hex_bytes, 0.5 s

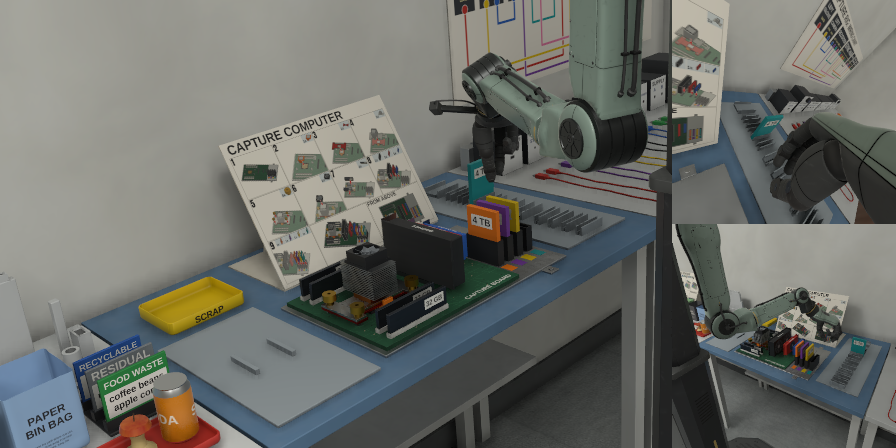R 248 552 1651, 2 99 10, 30 -10 95, 16, tips 20 38 148, 31 74 150, 8 74 150, -13 49 80. Base. Camera 1493, -4 36 93, 99 11 0

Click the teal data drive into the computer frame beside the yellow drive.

8D1AD98367DE87E3B5DB0800800800800800800800800800800800800800800800
